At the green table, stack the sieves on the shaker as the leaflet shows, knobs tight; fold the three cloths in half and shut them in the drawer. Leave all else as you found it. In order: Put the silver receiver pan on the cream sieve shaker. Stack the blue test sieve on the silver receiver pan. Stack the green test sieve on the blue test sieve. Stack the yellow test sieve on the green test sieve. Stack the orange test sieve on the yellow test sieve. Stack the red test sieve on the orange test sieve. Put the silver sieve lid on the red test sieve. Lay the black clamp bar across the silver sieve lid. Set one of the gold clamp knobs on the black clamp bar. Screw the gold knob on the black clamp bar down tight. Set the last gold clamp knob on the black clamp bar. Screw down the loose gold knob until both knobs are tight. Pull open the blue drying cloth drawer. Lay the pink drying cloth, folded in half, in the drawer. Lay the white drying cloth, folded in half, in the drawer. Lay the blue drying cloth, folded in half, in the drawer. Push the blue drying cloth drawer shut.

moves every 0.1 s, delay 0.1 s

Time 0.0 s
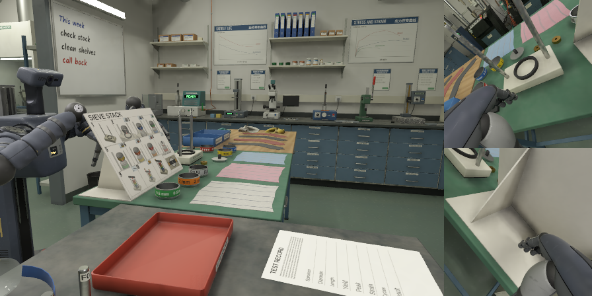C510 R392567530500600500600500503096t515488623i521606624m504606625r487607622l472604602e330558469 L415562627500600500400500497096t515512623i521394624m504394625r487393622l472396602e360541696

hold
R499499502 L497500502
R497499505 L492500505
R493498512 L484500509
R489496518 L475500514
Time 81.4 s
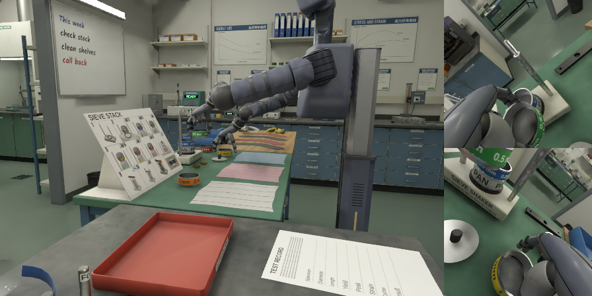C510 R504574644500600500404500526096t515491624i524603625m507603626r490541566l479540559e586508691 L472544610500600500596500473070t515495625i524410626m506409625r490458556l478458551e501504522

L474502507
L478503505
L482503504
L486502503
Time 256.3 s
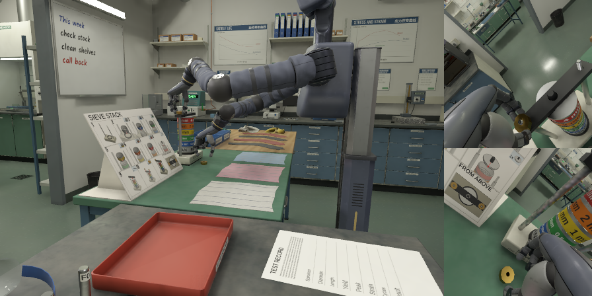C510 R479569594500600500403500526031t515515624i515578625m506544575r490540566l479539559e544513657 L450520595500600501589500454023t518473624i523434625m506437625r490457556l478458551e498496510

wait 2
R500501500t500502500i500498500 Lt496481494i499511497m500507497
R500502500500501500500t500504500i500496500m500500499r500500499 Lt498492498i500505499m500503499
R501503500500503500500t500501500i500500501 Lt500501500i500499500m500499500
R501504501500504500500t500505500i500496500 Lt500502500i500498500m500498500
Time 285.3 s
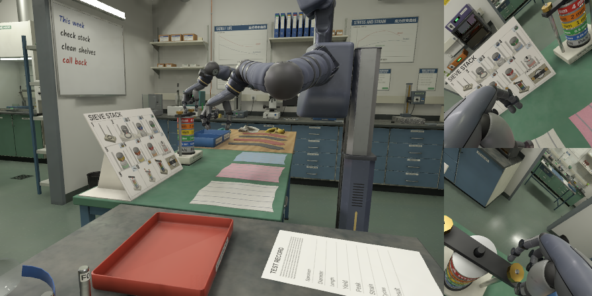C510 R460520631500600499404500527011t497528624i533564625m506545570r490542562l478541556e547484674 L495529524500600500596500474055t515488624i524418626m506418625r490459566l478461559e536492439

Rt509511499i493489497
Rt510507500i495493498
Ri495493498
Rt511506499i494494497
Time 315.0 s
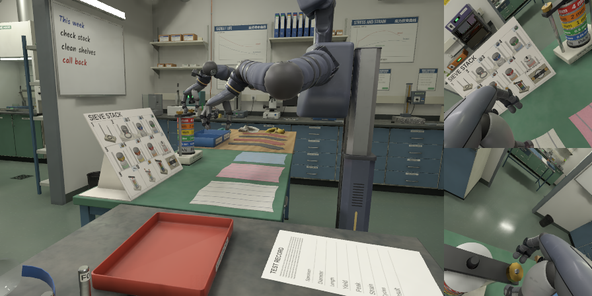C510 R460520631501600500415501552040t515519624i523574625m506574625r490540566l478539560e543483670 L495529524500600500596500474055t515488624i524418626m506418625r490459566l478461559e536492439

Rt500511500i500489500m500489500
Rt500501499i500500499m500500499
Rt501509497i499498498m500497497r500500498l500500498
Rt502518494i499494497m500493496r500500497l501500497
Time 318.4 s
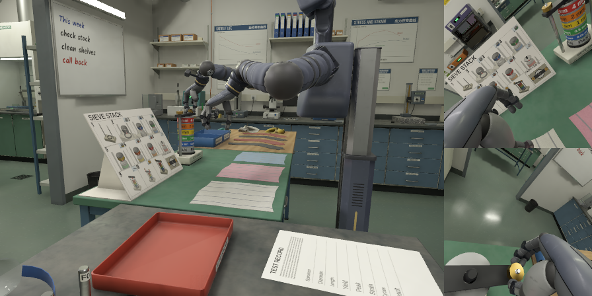C510 R460520631500600501431500572023t512527624i524564625m507567625r490543556l478542551e540483664 L494529524500600500596500474055t515488624i524418626m506418625r490459566l478461559e536492439

R501500501500505499500
R501499501500506499500
R501499501500506500500
R501499501500505500500
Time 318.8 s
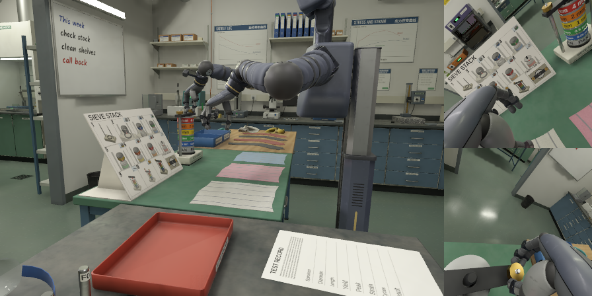C510 R460520631501600501436500577023t513528624i524564624m507567625r490543556l478542551e538483663 L494529524500600500596500474055t515488624i524418626m506418625r490459566l478461559e536492439

R502499501500505500500
R502499501500505500500
hold
hold
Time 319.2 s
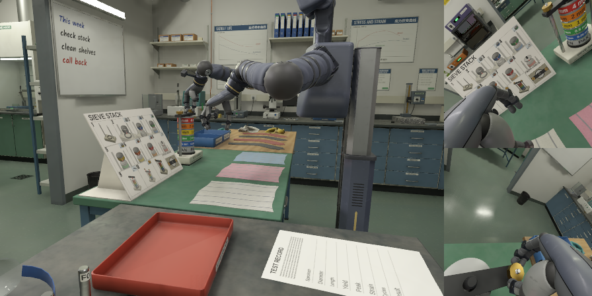C510 R460520631500600501441500581023t513528624i524564624m507567625r490543556l478542551e538482662 L494529524500600500596500474055t515488624i524418626m506418625r490459566l478461559e536492439

R502499501500504500500t509526491i498490497m498485494
R501499501500506500500
R501499501500506500500e497494496
R502499501500507500500
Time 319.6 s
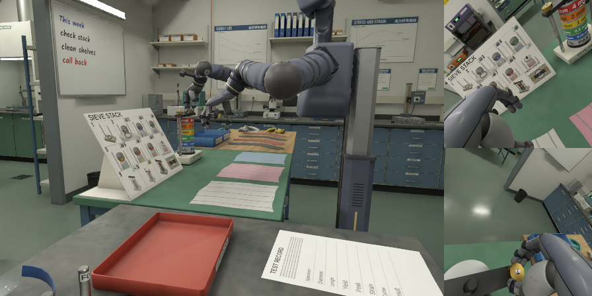C510 R460520631500600501445500583023t514528624i523564624m506567625r490543556l478542551e537482660 L494529524500600500596500474055t515488624i524418626m506418625r490459566l478461559e536492439

R502499501500507500500e498491497
R502499501500507500500
R502499501500507500500e498494496
R502500501500506500500
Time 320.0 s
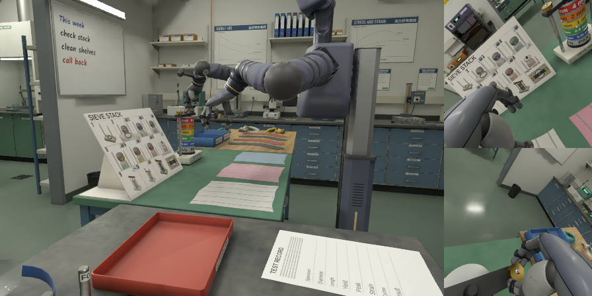C510 R460520631500600501453499588023t514528624i523564624m505567625r490543556l478542551e536479659 L494529524500600500596500474055t515488624i524418626m506418625r490459566l478461559e536492439

R502500501500506500500e497493496
R502499501500507500500
R502499501500507500500e497492495 Le500500499
R502499501500507500500t510526491
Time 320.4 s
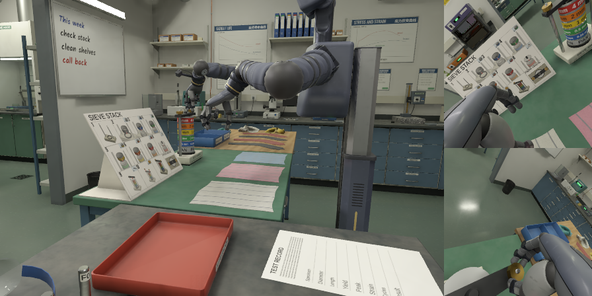C510 R460520631500600501460499592022t513528624i524564625m505567625r490543556l478542551e535477657 L494529524500600500596500474055t515488624i524418626m506418625r490459566l478461559e536492439

hold
hold
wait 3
R501499500500500500500t512526491
hold
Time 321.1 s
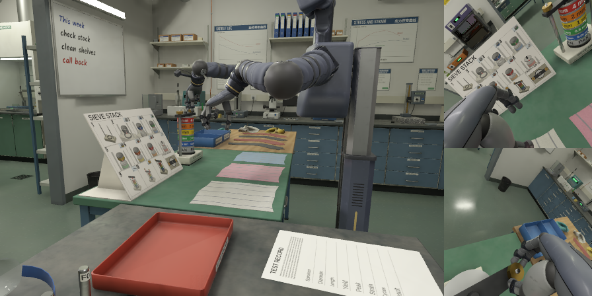C510 R460520631500600501464499593022t513528624i524564625m505567625r490543556l478542551e534475656 L494529524500600500596500474055t515488624i524418626m506418625r490459566l478461559e536491439

hold
hold
R501500500500500500500
hold
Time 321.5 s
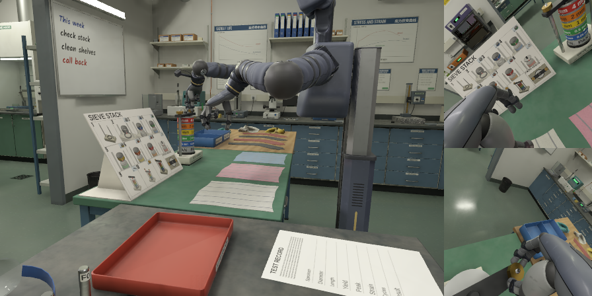C510 R460520631500600501463499593022t514528624i524564625m505567625r490543556l478542551e534475656 L494529524500600500596500474055t515488624i524418626m506418625r490459566l478461559e536491439

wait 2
Rt507518494i498492498m501489496
Rt502505499i499498499m500497499
Rt500499500i500501500m500501500
Rt500498500i500502500m499502500
Rt501497500i500503500m500503500
Rt501495500i500504500m500504500
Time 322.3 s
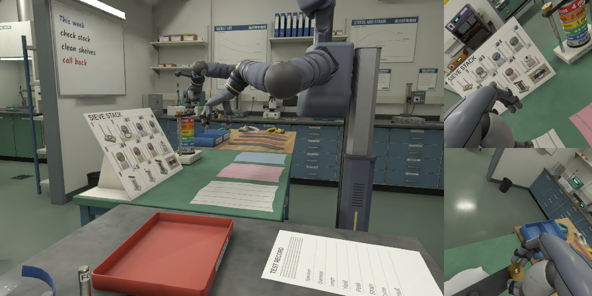C510 R460520631500600501462499593026t514526624i524566625m505569625r490543556l478542551e534475656 L494529524500600500596500474055t515488624i524418626m506418625r490459566l478461559e536491439

Rt501489500i500512500m501509500r500499502l500499501
Ri499511500m501507500r500498506l501498505
Rt500494500i499507500r500498504l500498504
Rr500498506l501499506
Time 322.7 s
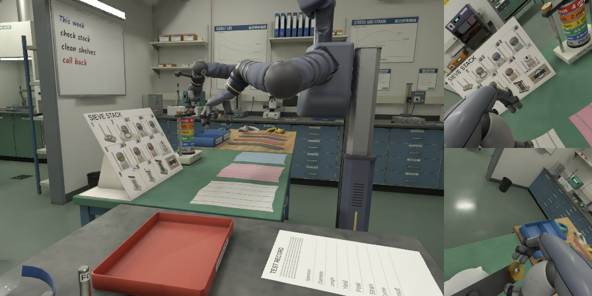C510 R460520631500600501463499593045t515517624i524577625m505577625r490542558l478541552e534475656 L495529524500600500596500474055t515488624i524418626m506418625r490459566l478461559e536491439

Rr500499505
Rm501500500r500499505l501499504
Rr500500502l500500502
Rr500500501l500500501
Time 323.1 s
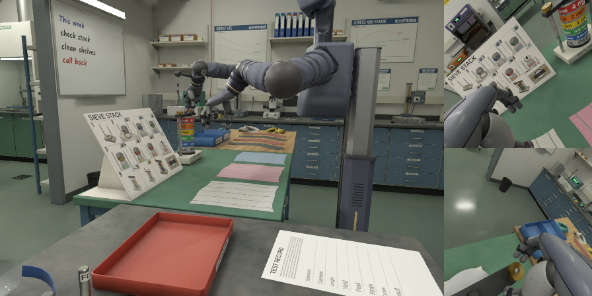C510 R460520631500600501463499593048t515515624i523578625m506578625r490540565l479539559e534475656 L495529524500600500596500474055t515488624i524418626m506418625r490459566l478461559e536491439

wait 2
R500499501
R501499501499499499500
R501500501499496499500
R501500501500492500500
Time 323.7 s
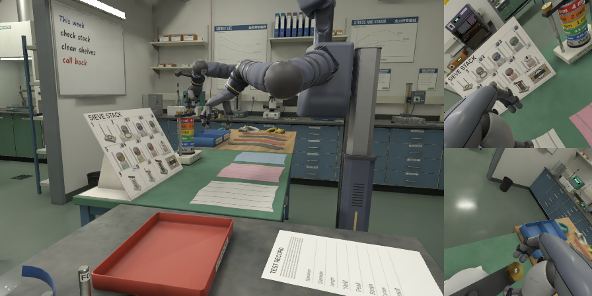C510 R460520631501600500461500592048t515515624i523578625m507578625r490540566l479539560e534475656 L494529524500600500596500474055t515488624i524418626m506418625r490459566l478461559e536491439

R500500501500489500500
R500499500500487500500
R500499500500487501500
R500500500500486501500
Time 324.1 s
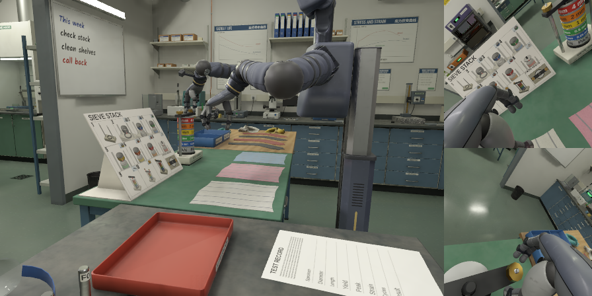C510 R460520631501600500446500584048t515515624i523578625m507578625r490540566l479539560e537475660 L495529524500600500596500474055t515488624i524418626m506418625r490459566l478461559e536491439

R501500500500486500500
R501500501499486500500
R500500501499487500500
R500500500500487500500
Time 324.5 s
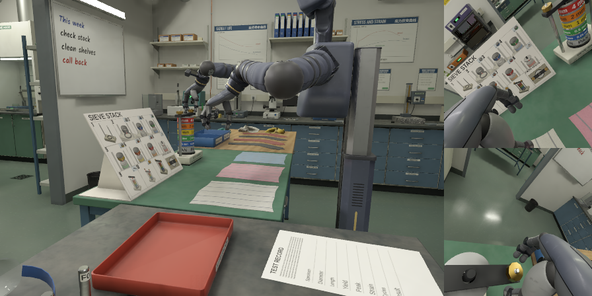C510 R460520632500600500429500571048t515515624i523578625m507578625r490540566l479539560e540475666 L495529524500600500596500474055t515488624i524418626m506418625r490459566l478461559e536491439

R500500499500486500500
R500500500500486500500
R501499501499486500500
R501499501499486500500
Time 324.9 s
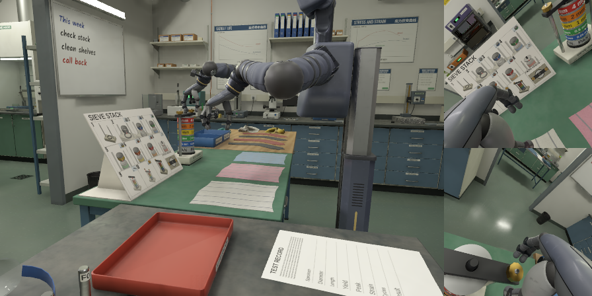C510 R460520631500600500416500554048t515515624i523578625m507578625r490540566l479539560e543475670 L494529524500600500596500474055t515488624i524418626m506418625r490459566l478461559e536491439

R500500500500487500500
R500500500500487500500
R500500500500486500500
R500500500500487500500
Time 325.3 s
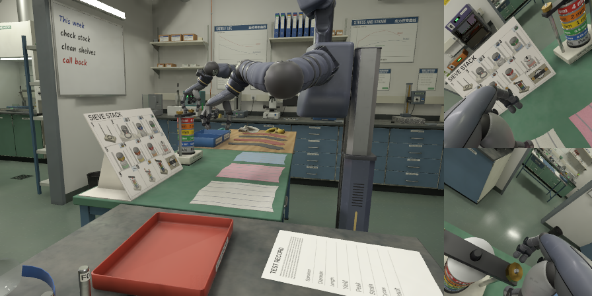C510 R460520632500600500406500535048t515515624i523578625m507578625r490540566l479539560e547476673 L494529524500600500596500474055t515488624i524418626m506418625r490459566l478461559e536491439

R500500500499489500500
R500500501499491500500
R500500501500494500500
R500500500500497500500
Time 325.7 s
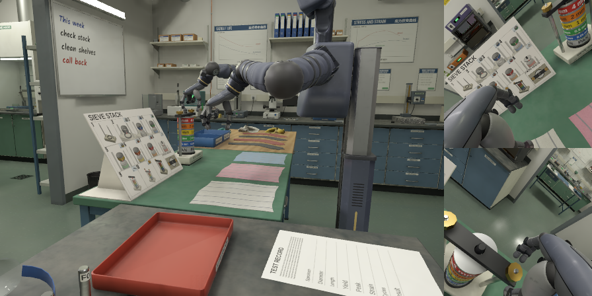C510 R460520632501600499402501519048t515515624i523578625m507578625r490540566l479539560e549476676 L495529524500600500596500474055t515488624i524418626m506418625r490459566l478461559e536491439

hold
hold
Rt500505500i500496500m500495500
Rt500512500i500489500m500488500
Ri500489500m500488500
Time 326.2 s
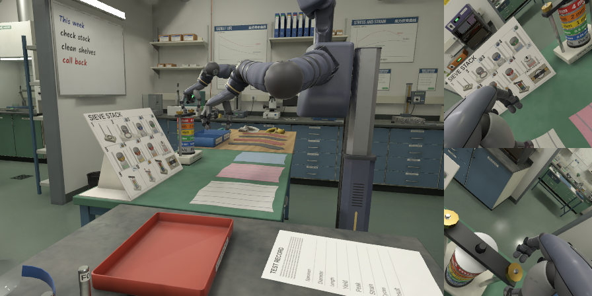C510 R460520632501600499402501518046t515516624i523578625m507577625r490540566l479539560e549476676 L495529524500600500596500474055t515488624i524418626m506418625r490459566l478461559e536491439

Rt500510500i500489500m500488500
Rt500500501i500489500m500489500
Rt500499500i500494500m500498499
Rt502514496i499497498m499493496r500500499l500500499
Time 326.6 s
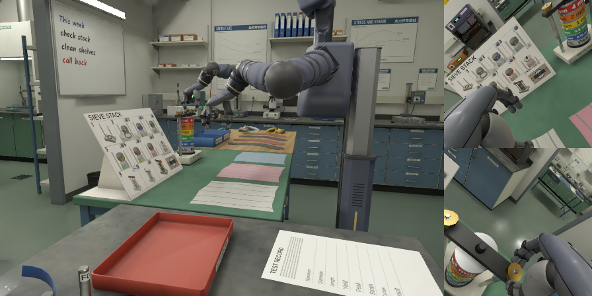C510 R460520632500600499402501518026t515524625i524565626m507565627r490540566l479539560e549476676 L495529524500600500596500474055t515488624i524418626m506418625r490459566l478461559e536491439

Rt503529490i498492496m499489493r500500497l501500497
Rt504536486i498488495m499485493
Ri498486495m499484493r500500497l501501497
Rt502526491i498488496m499485494r500500497l501500498
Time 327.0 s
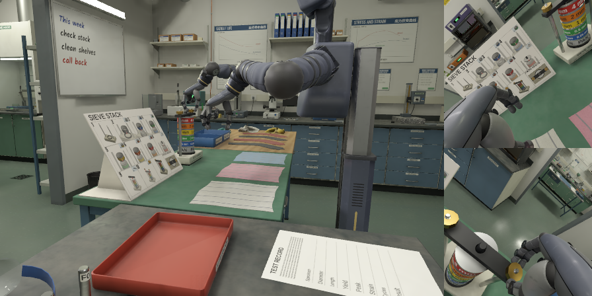C510 R460520632501600499402501518023t515527624i524565625m506565625r490540563l479539557e549476676 L495529524500600500596500474055t515488624i524418626m506418625r490459566l478461559e536491439

R500499500t501523493i498489497m499486495l500500498
Rr500500497l500500498
Rl500500498
Rt501524492r500501497l500501498
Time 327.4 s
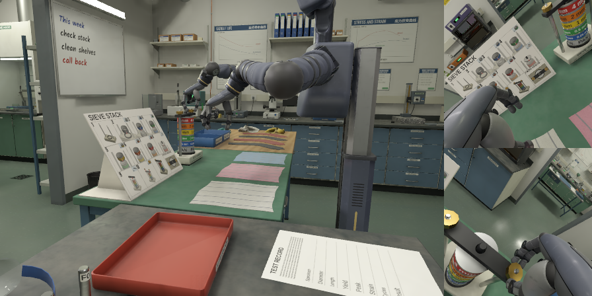C510 R460520631501600499402501518024t515526624i523565625m505565626r490540560l479540555e549476676 L494529524500600500596500474055t515488624i524418626m506418625r490459566l478461559e536491439

hold
hold
Rr500501498l500501498
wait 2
R501499501r499502499
hold
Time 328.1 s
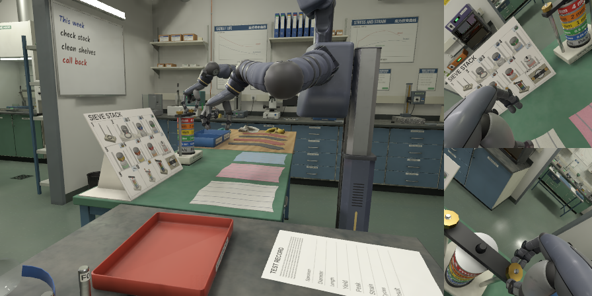C510 R460520632501600499402501518024t515526624i523565625m505565626r490543556l478541551e549476676 L494529524500600500596500474055t515488624i524418626m506418625r490459566l478461559e536491439

hold
R501499501500502500500t500524492
R501499501500505500500
R501499501500506500500t501527491i499488496m500485494
R501499501500506500500t502530489i499486496m500483493
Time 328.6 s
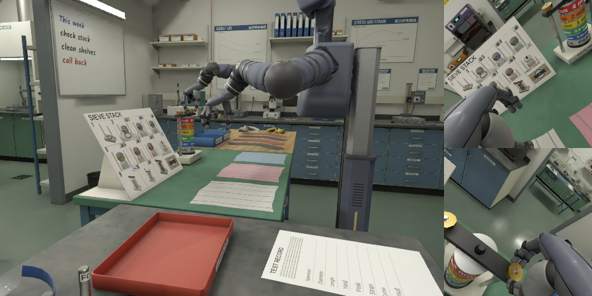C510 R460520631500600499403501522024t514526624i523565625m505565626r490543556l478542551e549476676 L494529524500600500596500474055t515488624i524418626m506418625r490459566l478461559e536491439

R501499501500506500500t503533487i498485495m500481492
R501499501500506500500m499481491
R501499501500506500500m499481491
R501499501501506500500
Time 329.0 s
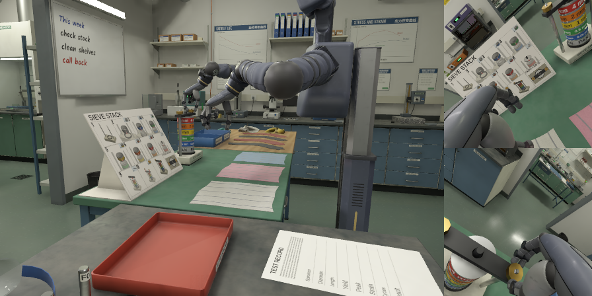C510 R460520631500600499405500531023t512527624i524564625m506565626r490543556l478542551e548476675 L494529524500600500596500474055t515488624i524418626m506418625r490459566l478461559e536491439

R501499502501506499500
R501499502500506499500
R502499502500506500500t507533487
R502499502500506500500
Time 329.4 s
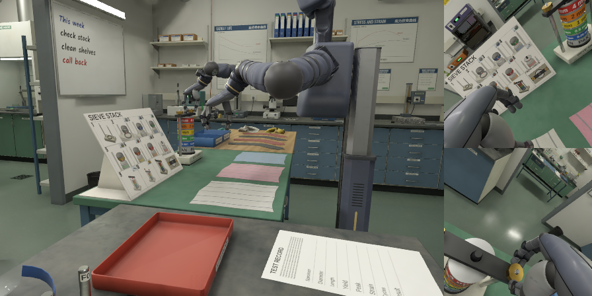C510 R460520631500600499408501538023t511527624i524563625m507566626r490543556l478542551e547476673 L494529524500600500596500474055t515488624i524418626m506418625r490459566l478461559e536491439

R502499502500506500500
R502499502500507500500t509533487
R502499502500507499500
R502499502500506499500t511533487m498479490
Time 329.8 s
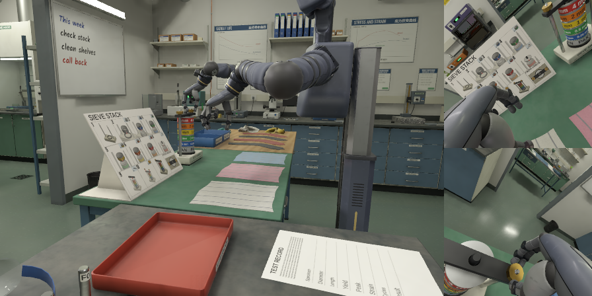C510 R460520631500600499411500546022t510527624i524563625m507566626r490543556l478542551e546475672 L494529524500600500596500474055t515488624i524418626m506418625r490459566l478461559e536491439

hold
R502499502500502500500
hold
Rt513533487i497486495
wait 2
Rt506517495i498492497m501490496
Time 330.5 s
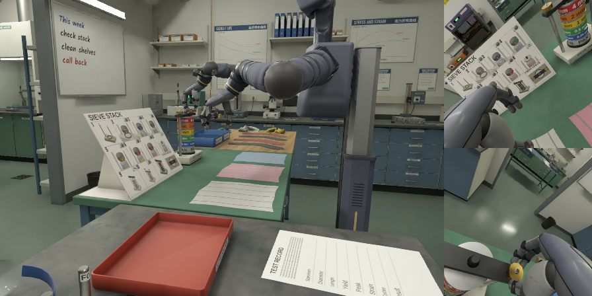C510 R460520631500600499413501549022t511527624i525563625m505565626r490543556l478542551e545475672 L494529524500600500596500474055t515488624i524418626m506418625r490459566l478461559e536491439

Rt499500500i499500500m500499500
Rt499498500i500501500m500501500
Rt500497500i500502500m499502500
Rt500497500i500503500m499503500
Rt501493500i500508500m500507500r500499502l500499501
Rt503489500i500514500m501511499r501496503l501497503
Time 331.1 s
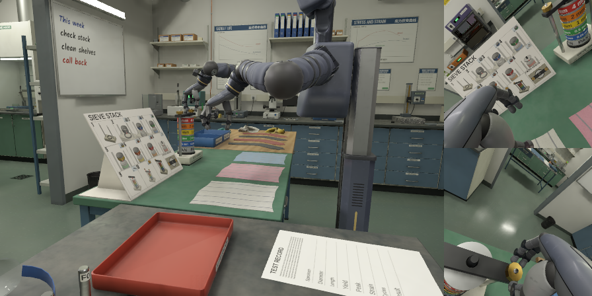C510 R461520632500600499413501550028t510524624i525567625m504568626r490543556l478542551e545475672 L494529524500600500596500474055t515488624i524418626m506418625r490459566l478461559e536491439

Rt504492500i499512500r500499505l501498505
Ri499506500m501506500r500499504
Rm501502500r500501505
Rr500499505l500501503
